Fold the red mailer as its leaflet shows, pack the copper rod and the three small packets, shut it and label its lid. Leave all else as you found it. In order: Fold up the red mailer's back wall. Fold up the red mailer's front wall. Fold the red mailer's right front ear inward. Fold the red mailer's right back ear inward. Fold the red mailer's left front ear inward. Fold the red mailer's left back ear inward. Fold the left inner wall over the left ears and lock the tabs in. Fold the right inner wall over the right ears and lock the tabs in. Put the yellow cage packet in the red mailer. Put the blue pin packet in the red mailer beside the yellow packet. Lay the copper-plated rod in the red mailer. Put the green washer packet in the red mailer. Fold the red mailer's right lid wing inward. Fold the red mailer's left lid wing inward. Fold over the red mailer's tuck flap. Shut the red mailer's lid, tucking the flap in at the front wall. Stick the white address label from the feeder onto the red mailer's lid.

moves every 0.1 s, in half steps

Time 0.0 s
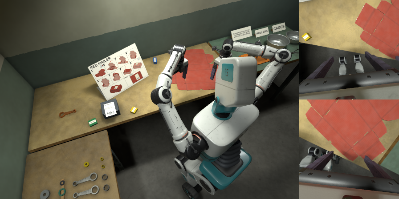C554 R614747487500600500579500562128e682682453 L532724450500600500579500562128e505669381

hold
R500496500 L500496500
R500486500e500486500 L500486500e500486500
R500474500e500472500 L500474500e500472500
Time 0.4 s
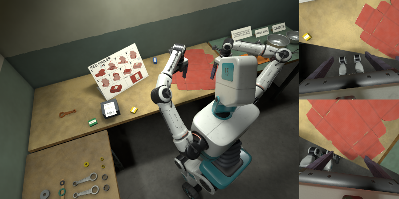C554 R614746487500600500579500562128e682681453 L532722450500600500579500562128e505668381

R500462500e500462500 L500462500e500462500
R500454500e500458500 L500454500e502458500
R500448500e498454498 L500448500e504456500
R500452500e498456498 L500452500e502458500
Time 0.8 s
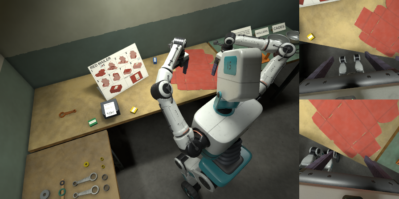C554 R614734487500600500579500562128e681671453 L532711450500600500579500562128e505659381

R500458500e500460500 L500458500e500460500
R500462500e500460500 L500462500e500460500
R500464500e500462500 L500464500e498462500
R500462500e500462500 L500462500e500462500
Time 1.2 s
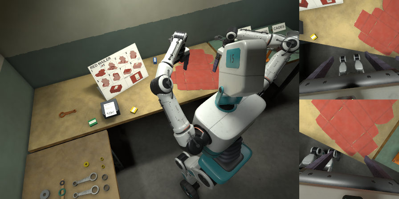C554 R614726487500600500579500562128e681663453 L532702450500600500579500562128e506650381

R500464500e500462500 L500464500e498462500
R500462500e500460500 L500462500e500460500
R500462500e500460500 L500462500e500460500
R500460500e500462500 L500460500e500460500
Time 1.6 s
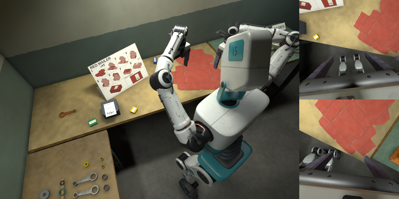C554 R614718487500600500579500562128e681654453 L532695450500600500579500562128e506642381

R500460500e500462500 L500460500e500460500
R500462500e500462500 L500462500e500460500
R500466500e500462502 L500466500e498462500
R500476500e502466502 L500474500e494464500
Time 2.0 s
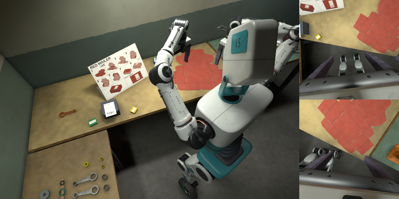C554 R614709487500600500579500562128e681645453 L532686450500600500579500562128e505633381

R500488500 L500488500
hold
hold
hold
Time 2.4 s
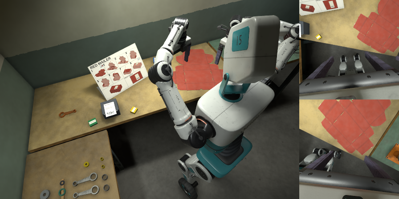C554 R614708487500600500579500562128e682643453 L532685450500600500579500562128e505631381

hold
hold
B500500505
B500500518
B500500534
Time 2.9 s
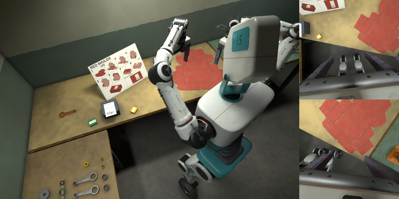C554 R612708487500600500577500563128e680643455 L530685448500600500577500563128e504631379

R496500500 B500500548
L496500498 B500500558
B500500566
B500500569
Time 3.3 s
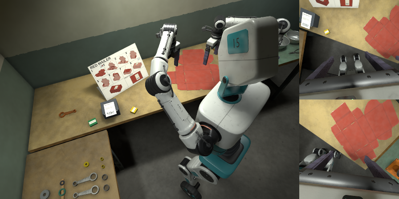C554 R589708488500600500565500576128e661643468 L515685436500600500566500576128e502631363

R498498500 B500500569
B500500564
R500500500 B500500555
B500500543
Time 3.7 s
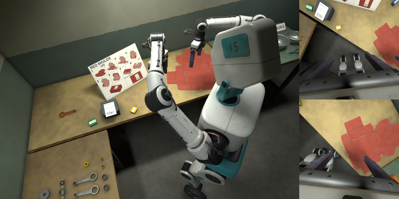C554 R566708485500600500551500586128e638642479 L503685421500600500551500586128e503631345

B500500529
R502500501 B500500514
R504500502 L503498504 B495500499
B485500488
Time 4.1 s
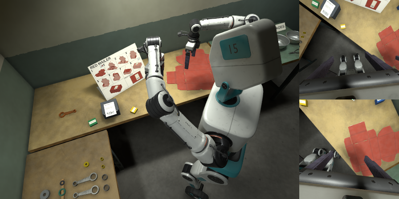C554 R557708483500600500545500589128e633643481 L498685414500600500545500589128e504631340

L504498500 B472500480
B461501473
R505498498 L505498498 B451502466
B444502461
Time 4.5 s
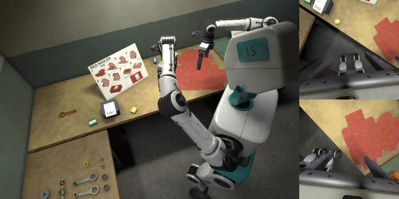C554 R582708478500600500552500585128e657643470 L518685414500600500552500585128e517631340

B439502457
L502498501 B436503456
B437503456
B440502458
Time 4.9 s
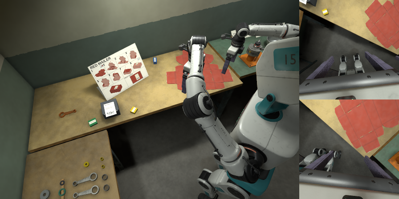C554 R617708466500600500562500579128e695643447 L546685411500600500562500579128e539631337

B445502461
B453502467
B463501474
B474500482
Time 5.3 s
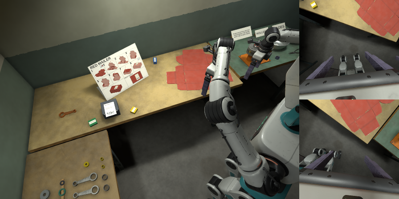C554 R651708450499600500571500571128e722643425 L574685403500600500571500571128e556631332

R496502503 L494502501 B487500490
L496502502 B499500494
R496500502 B511500487
B522500474
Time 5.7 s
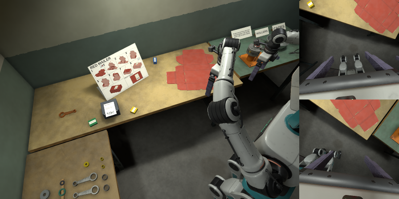C554 R656708448499600500572500569128e727643422 L578685403500600500572500569128e557631333

R502502502 L502502504 B532499459
B541498448
R502502502 B548497439
B553497432
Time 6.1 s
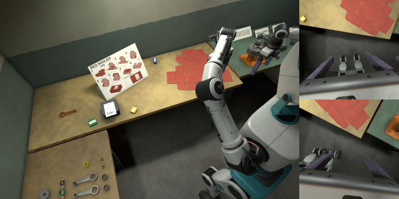C554 R665708459500600500582500557128e731643422 L581685427500600500582500557128e550631360

L502500502 B556496428
B557496427
B556496429
B552497434
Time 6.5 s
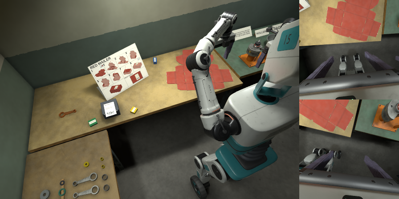C554 R681708472500600500593500537128e736644421 L591685459500600500593500537128e546631401

B545497442
L499500498 B537498452
B528499463
R499498498 B518500477
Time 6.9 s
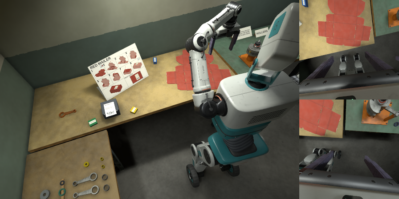C554 R693709478500600500597500523128e740644419 L603685480500600500597500523128e549631428

R497498499 B507500491
R497498499 L496498497
hold
hold
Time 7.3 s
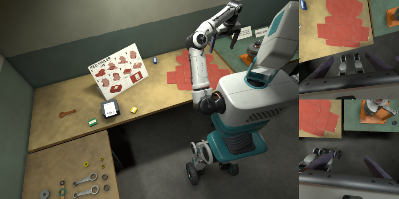C554 R694708479500600500598500521128e740643420 L603685481500600500598500521128e549631431

L501500502
hold
hold
hold
hold
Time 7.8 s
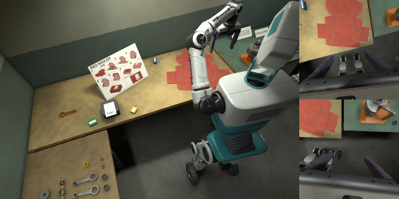C554 R694708479500600500598500521128e740643420 L603685481500600500598500521128e549631431

E508501
E531504
E564509
E596514
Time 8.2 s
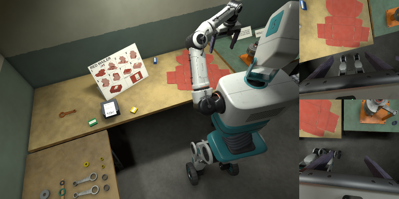C554 R694708479500600500598500521128e740643420 L603685481500600500598500521128e549631431

E617517
E620517
E606515
E575510
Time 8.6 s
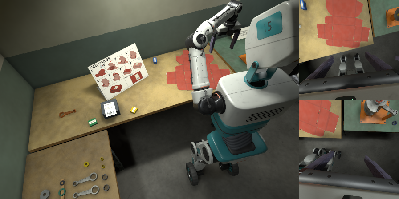C554 R694708479500600500598500521128e740643420 L603685481500600500598500521128e549631431

hold
hold
hold
hold
hold
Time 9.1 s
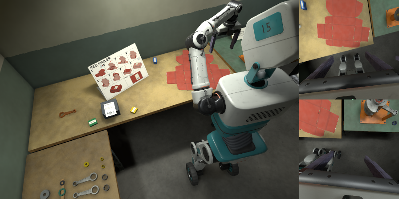C554 R694708479500600500598500521128e740643420 L603685481500600500598500521128e549631431

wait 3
L498502506502502501500
L497506516506504502500
L494510527510506501500
L493514537516508503500
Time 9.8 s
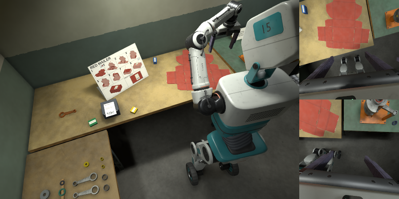C554 R694708479500600500598500521128e740643420 L603686485499600504598500519128e549631431

L490516547520510504500
L487516557523514507500
L485514569527518508500
L485514577532522510500
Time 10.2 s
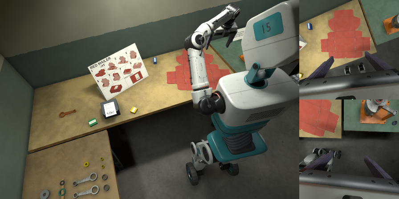C554 R694708479500600500598500521128e740643420 L600690497496598521600502508128e548633432

L483512583536528513500e490502499
L485506588537534516500
L491500589540538519500
L497496589543544524500
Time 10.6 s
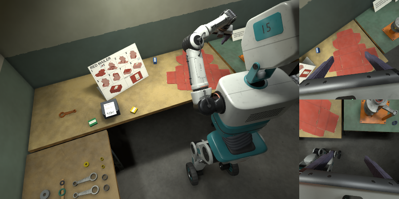C554 R694708479500600500598500521128e740643420 L597691516494587548598515486128e545634433

L504490587544550528500
L516486583543556530500
L530486572544562535500
L544488555544566539500
